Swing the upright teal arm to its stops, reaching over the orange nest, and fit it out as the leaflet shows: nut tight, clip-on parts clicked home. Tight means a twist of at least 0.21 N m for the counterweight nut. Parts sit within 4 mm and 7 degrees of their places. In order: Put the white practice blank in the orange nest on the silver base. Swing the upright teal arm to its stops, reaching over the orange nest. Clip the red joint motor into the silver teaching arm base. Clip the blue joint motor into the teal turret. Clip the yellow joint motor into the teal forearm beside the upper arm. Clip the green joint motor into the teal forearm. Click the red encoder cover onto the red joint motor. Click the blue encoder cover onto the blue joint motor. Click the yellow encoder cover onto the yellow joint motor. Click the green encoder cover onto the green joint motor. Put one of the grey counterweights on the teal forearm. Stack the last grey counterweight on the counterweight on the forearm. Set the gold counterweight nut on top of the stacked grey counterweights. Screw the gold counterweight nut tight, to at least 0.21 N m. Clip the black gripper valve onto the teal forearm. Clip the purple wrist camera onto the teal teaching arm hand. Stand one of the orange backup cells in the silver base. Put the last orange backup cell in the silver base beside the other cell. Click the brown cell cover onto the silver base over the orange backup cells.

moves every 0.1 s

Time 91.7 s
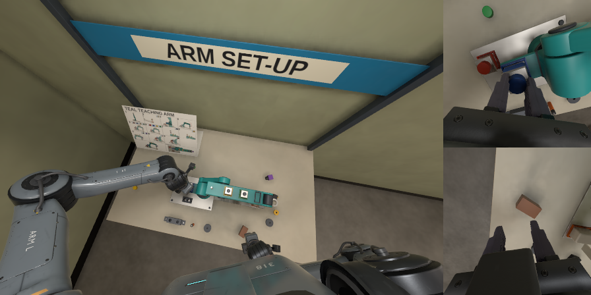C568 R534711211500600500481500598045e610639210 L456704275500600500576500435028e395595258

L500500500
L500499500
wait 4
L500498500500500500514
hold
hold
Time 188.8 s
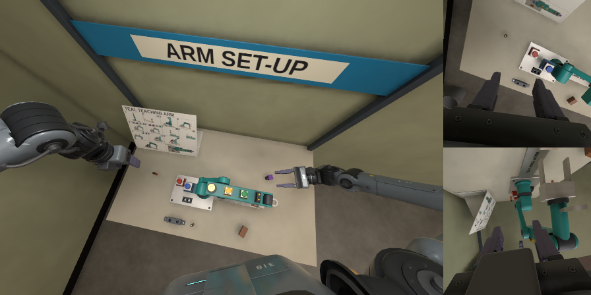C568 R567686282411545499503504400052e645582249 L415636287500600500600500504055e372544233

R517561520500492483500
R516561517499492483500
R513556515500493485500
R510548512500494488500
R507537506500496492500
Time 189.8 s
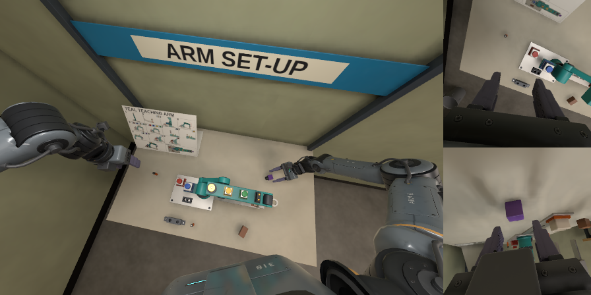C568 R576724292430570485521500402052e628602268 L415637287500600500600500504055e372544233

hold
R500503500
R500508500500501499500
R500514499
R500519499500501500500
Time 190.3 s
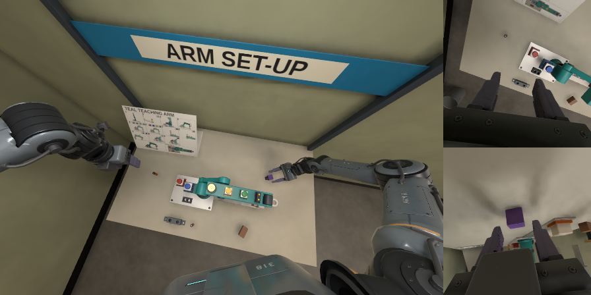C568 R576729292431571486520500402052e626605268 L415637287500600500600500504055e372544233

R500518500
R500512500
R500507501
hold
hold
R501500499500500500464
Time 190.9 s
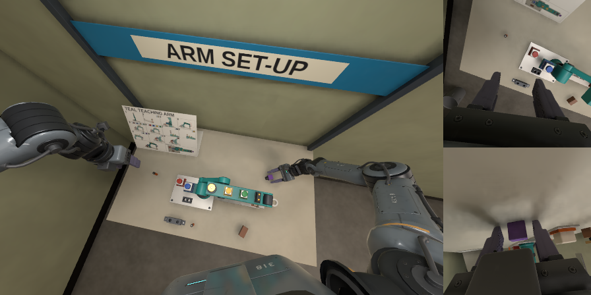C568 R576734292431571486519500402052e622610268 L415637287500600500600500504055e372544233

hold
R500500500
hold
hold
hold
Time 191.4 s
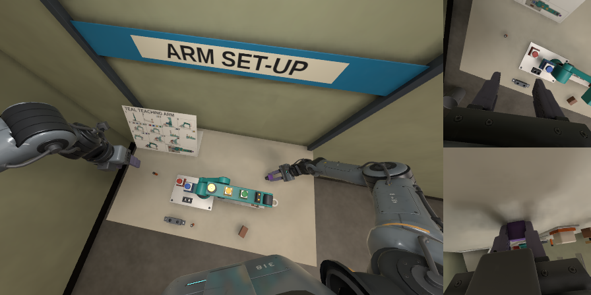C568 R576734292431571486519500402028e622610268 L415637287500600500600500504055e372544233

hold
hold
R500491500
R500481500498503499500
R500472499491512498500
R499468496482521497500
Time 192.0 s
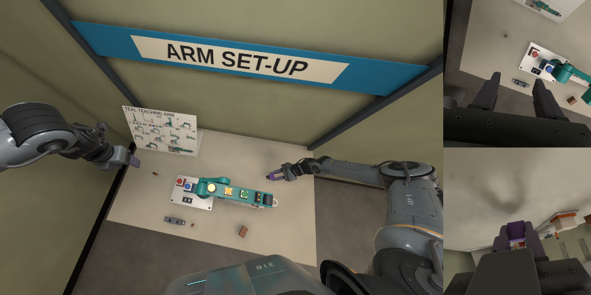C568 R576724291431571488506490401028e628604267 L415637287500600500600500504055e372544233

R498468493477526496500
R496470492476529497500
R496473491476529497500
R496475489476529497500
R496476490476529498500
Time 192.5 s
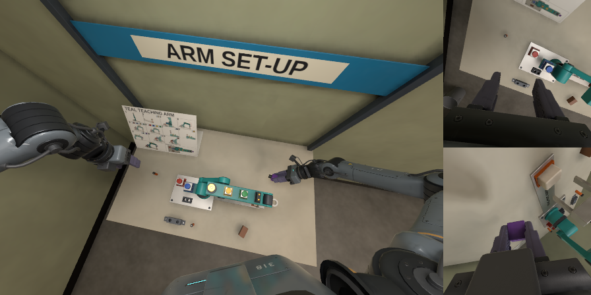C568 R574710287431572493459453422028e639592257 L415637287500600500600500504055e372544233

R496477489476529499500
R496478489475529499500
R495479489475529499500
R495479489476529499500
R495479488476529500500
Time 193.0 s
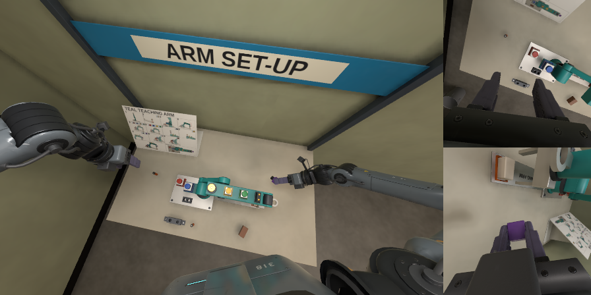C568 R572697280430572500429431490028e646583248 L415637287500600500600500504055e372544233

R495480487476529501500
R495481487475529501500
R495481487475529501500
R495481487476529501500
R495481485476529502500
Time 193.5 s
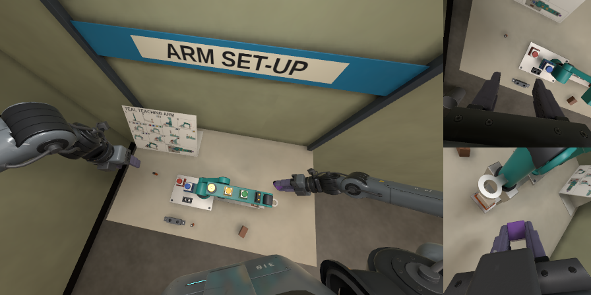C568 R569686273431572505444441558028e649574240 L415637287500600500600500504055e372544233

R494481483476529503500
R493482482476529503500
R493483481476529503500e504486485
R492483479476528504500e503487484
R491483477476527504500
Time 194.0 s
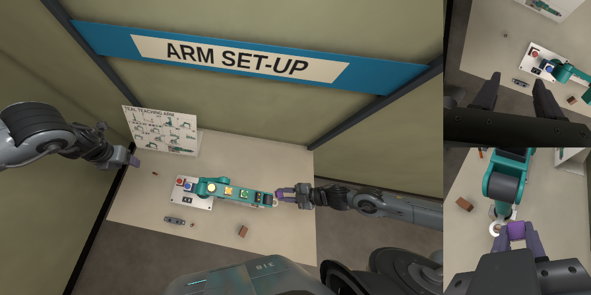C568 R565676262431571511491477597028e651565232 L415636287500600500600500504055e372544232

R492488478479525504500
R493495479483520503500
R495502486489513502500
R498507495495507501500
R499506499498502501500
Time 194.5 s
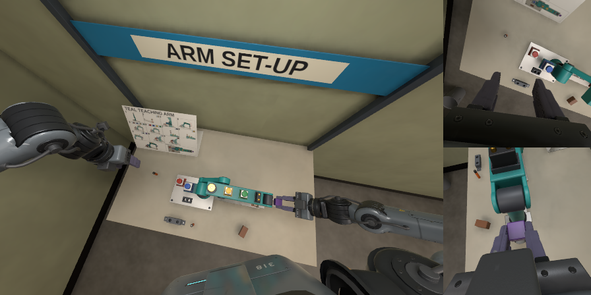C568 R562676255431571514519500598028e651563230 L415637287500600500600500504055e372544233

hold
R500500500500500500500
hold
R501501500
R501505500
R500508500
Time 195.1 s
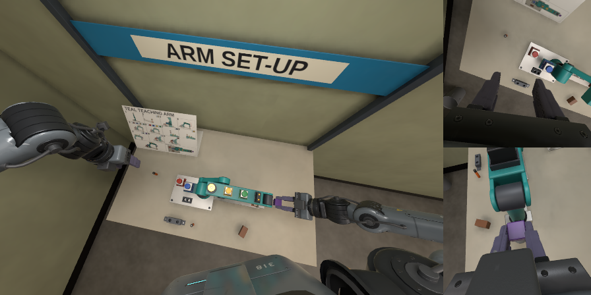C568 R562678255431571513519500598028e651565231 L415637287500600500600500504055e372544233

R500508500
R500507500500500499500
R500507501
R500506501
R500504500
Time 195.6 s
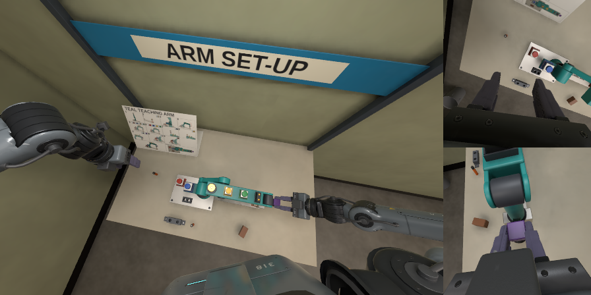C568 R562681255431572513519500598028e651568233 L415637287500600500600500504055e372544233

hold
hold
hold
R501505500
R500509500
R500507500
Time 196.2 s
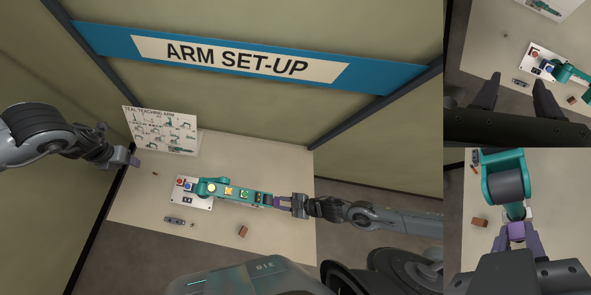C568 R562684255431572513519500598028e650570235 L415637287500600500600500504055e372544233

hold
hold
R500503500
R501504500
R501505500
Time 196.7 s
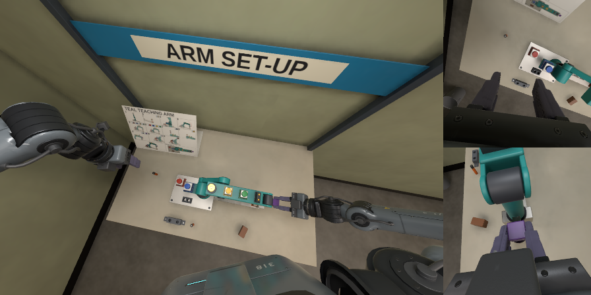C568 R562684255431571513519500598028e650570235 L415637287500600500600500504055e372544233

R501506500500500498500
R501507500
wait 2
R500504500
R500503500500500499500
R500502500
R500502500500500499514
R500501500
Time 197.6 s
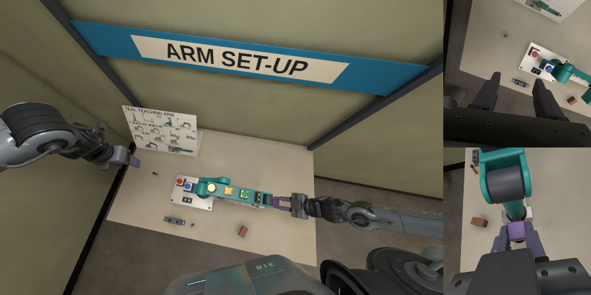C568 R562684255431571513519500598028e650570235 L415637287500600500600500504055e372544233

hold
R500501500500500500500
R501499500 L500501500500500500481
R504493499 L498509501
R510486498500500499500 L496520503500499500500
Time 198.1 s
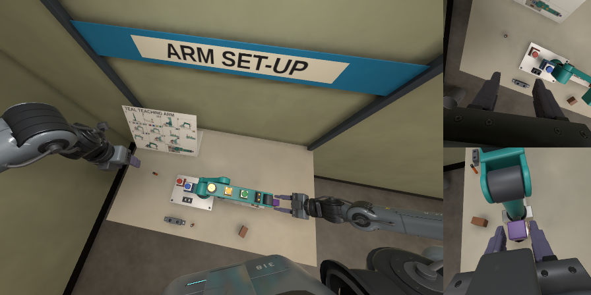C568 R563683254431571513519500598042e651569234 L414638288500600500600500504053e372545233

R525484495499500493500 L493536505500498500500
R540488491497500486500 L489551507500496500500
R551502486496500479500e499472477 L487559508501494500500
R557517484495500473500e499485487 L486561509501493500500e500539509
R559525484494500469500e500496499 L486561509501493500500e501543508
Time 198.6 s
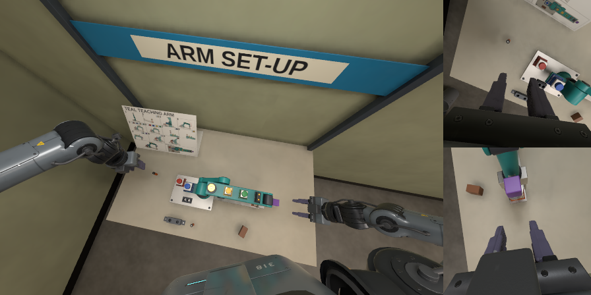C568 R585682249456589509519499598042e651555224 L408665292500600500599500512036e372560239

R558527484494500469500e500507507 L486562509501493500500
R551524487495500474500 L486562509501493500500
R541520489496500480500 L486563509501492500500
R528514492497500487500 L487562509501492500500
R516508495498500493500 L488560508501493500500
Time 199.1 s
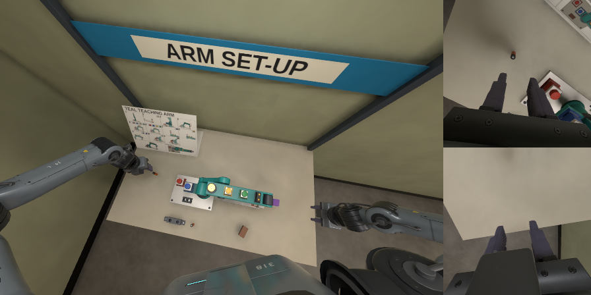C568 R610693242497600501519500598042e651559228 L401700296500600499596500527036e378580247

R508504498 L491553506501495500500
R502502500500500499500 L495544505501497500500e516533507
L497530503501498501500e512525503
R499500500 L498518501
L499508501
